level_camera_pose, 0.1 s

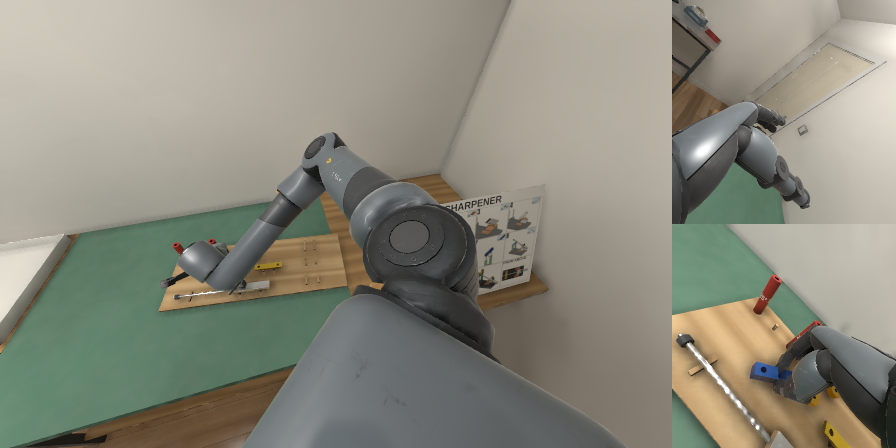R -355 611 361, -1 100 0, -42 0 91, 2, tips 15 32 123, 24 58 125, 6 44 68, -13 40 60. L -516 130 -71, -25 2 97, 96 -11 26, 96, tips 17 13 122, 29 -106 123, 6 -107 125, -18 -107 121. Base. Head -57 48. Camera 1477, 0 74 67, 100 0 0
R411653340499600500458500591002t500500500i500500500m500500500r500500500 L371532232475502597596489526096t500500500i500500500m500500500r500500500 B500500500 E500500

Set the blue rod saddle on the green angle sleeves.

R411652340499600500458500591000t503513496i499487495m500500498r500501498 E501500
